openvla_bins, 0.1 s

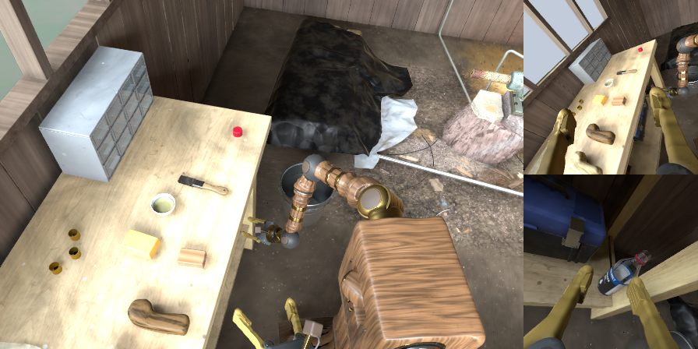R -52 212 1748, -75 -12 65, 41 -86 31, 48. L 7 269 852, -41 -53 74, 89 -5 45, 100. Camera 2019, 2 -61 -79

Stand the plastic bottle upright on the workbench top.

124 123 132 123 132 141 123 128 128 128 128 128 128 255
